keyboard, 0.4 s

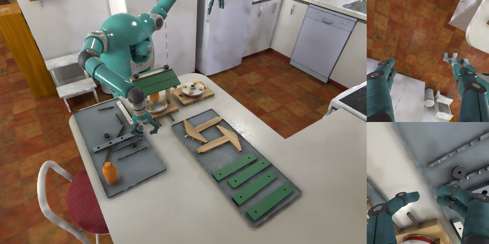R -180 827 779, 8 100 -1, -99 8 -11, 30, tips 0 -24 130, 12 23 130, -12 23 131. L 215 533 1664, 0 100 0, -64 0 -77, 126, tips 0 75 145, 12 -74 147, -12 -74 147. Base. Camera 874, 0 69 72, 100 0 0

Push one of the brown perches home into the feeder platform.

R> a99 r1 w31 i1 e14 j3 x1
